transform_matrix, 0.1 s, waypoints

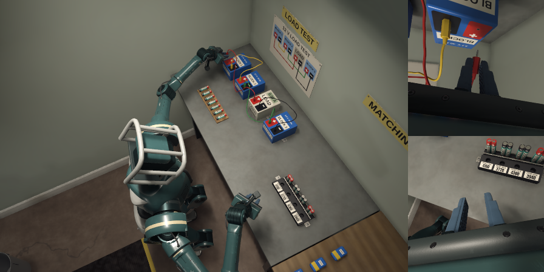R 417 -135 222, 47 47 -75, 71 -71 0, 30. L 472 785 158, 67 43 -60, -46 88 12, 13. Base. Camera 251 -504 1471, 0 50 -87, 98 -15 -9
right matrix: 0.530 0.706 0.470 0.417 0.529 -0.709 0.467 -0.135 0.663 0.001 -0.749 0.222; gripper: 0.030
left matrix: -0.581 -0.459 0.672 0.472 -0.196 0.880 0.432 0.785 -0.790 0.119 -0.602 0.158; gripper: 0.013
base: 0.000 0.000 0.000

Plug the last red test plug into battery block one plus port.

right matrix: 0.526 0.707 0.472 0.417 0.533 -0.707 0.465 -0.134 0.663 0.007 -0.749 0.221
left matrix: -0.538 -0.494 0.683 0.475 -0.256 0.868 0.426 0.789 -0.803 0.055 -0.594 0.132; gripper: 0.000
base: 0.000 0.000 -0.001
